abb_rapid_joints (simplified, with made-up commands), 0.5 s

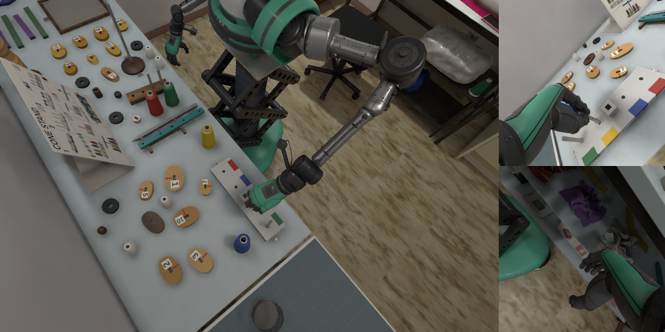R joints -53 12 26 121 42 -54 -37, 114 -367 624, -34 -8 -94, 91 25 -35, 60, tips 15 9 124, 21 84 125, 4 85 125, -12 85 122, -28 86 109. L joints 60 119 -83 116 126 -24 -43, 345 487 872, 4 -3 -100, -96 26 -5, 0, tips 16 -38 124, 24 -51 126, 6 -54 126, -10 -42 58, -22 -41 52. Torso joints 239. Base. Camera 566 634 1698, -30 -28 -91, -79 61 7
T_ROB_R: MoveAbsJ [-53.0,11.5,26.1,120.8,42.2,-53.6,-37.5], v10, fine, tool0;
T_ROB_R: g_MoveTo 60.2;
T_ROB_R: Set_thumb [15.1,9.3,124.5];
T_ROB_R: Set_index [21.0,84.3,125.5];
T_ROB_R: Set_middle [4.1,84.6,125.4];
T_ROB_R: Set_ring [-12.4,85.0,121.7];
T_ROB_R: Set_little [-27.9,86.4,109.1];
T_ROB_L: MoveAbsJ [59.9,118.5,-82.9,116.1,126.1,-23.6,-42.5], v10, fine, tool0;
T_ROB_L: g_MoveTo 0.0;
T_ROB_L: Set_thumb [15.6,-37.9,124.4];
T_ROB_L: Set_index [23.6,-50.8,125.6];
T_ROB_L: Set_middle [6.5,-54.0,125.6];
T_ROB_L: Set_ring [-9.7,-42.2,57.6];
T_ROB_L: Set_little [-22.0,-41.0,52.4];
Set_torso [238.9];
Set_base [0.0,0.0,0.0];

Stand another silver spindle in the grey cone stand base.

T_ROB_R: g_MoveTo 60.1;
T_ROB_R: Set_thumb [15.2,9.8,124.5];
T_ROB_R: Set_index [21.0,84.9,125.5];
T_ROB_R: Set_middle [4.0,84.6,125.3];
T_ROB_R: Set_ring [-12.4,84.5,121.7];
T_ROB_L: MoveAbsJ [60.0,117.1,-84.2,114.9,126.2,-22.7,-43.4], v20, fine, tool0;
T_ROB_L: Set_thumb [14.7,-44.8,122.4];
T_ROB_L: Set_index [23.8,-49.3,124.7];
T_ROB_L: Set_middle [6.0,-48.1,122.7];
T_ROB_L: Set_ring [-9.8,-42.3,57.4];
T_ROB_L: Set_little [-21.7,-41.1,52.4];
Set_base [0.1,-0.1,0.0];
